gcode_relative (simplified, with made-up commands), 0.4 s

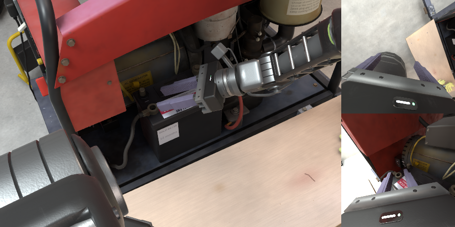R 610 -582 229, 90 15 -42, 16 -99 0, 39. L 456 -75 474, 0 0 -100, 0 -100 0, 110. Camera 360 -23 903, 25 -59 -77, -95 -31 -7

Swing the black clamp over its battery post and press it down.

T1 G91 G1 X2.8 Y4.5 Z-1.8 A-0.1 B0.2 C0.1 S39.0
